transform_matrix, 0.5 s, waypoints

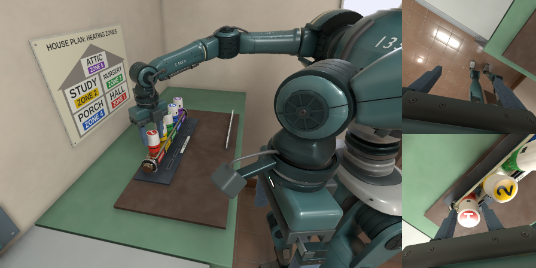R 605 -144 136, 0 -1 -100, -72 -70 0, 52. L 370 270 236, 0 0 -100, 0 -100 0, 110. Base. Camera 488 437 520, -6 -84 -54, -100 7 0
right matrix: 0.695 -0.719 0.002 0.605 -0.719 -0.695 -0.008 -0.144 0.007 0.004 -1.000 0.136; gripper: 0.052
left matrix: 1.000 0.000 0.000 0.370 0.000 -1.000 0.000 0.270 0.000 0.000 -1.000 0.236; gripper: 0.110
base: 0.000 0.000 0.000

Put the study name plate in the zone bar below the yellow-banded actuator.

right matrix: 0.702 -0.712 0.001 0.605 -0.712 -0.702 -0.011 -0.145 0.009 0.007 -1.000 0.168
